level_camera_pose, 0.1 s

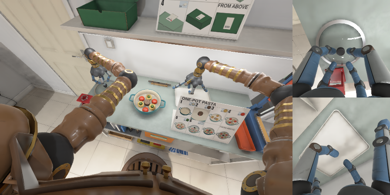R 380 707 588, 0 100 -1, 14 1 99, 27, tips 0 -24 163, 137 0 165, 0 23 163, -143 0 160. L -409 706 696, 0 100 0, 93 0 37, 54, tips 0 37 179, 36 0 179, 0 -37 179, -36 0 179. Base. Camera 818, 0 81 58, 100 0 0
R595677397500600499514501599027t500500500i500500500m500500500r500500500 L398677424500600500593500537054t500500500i500500500m500500500r500500500 B500500500

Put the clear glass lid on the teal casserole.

R595677397500600500514500599027i506500495r497500497
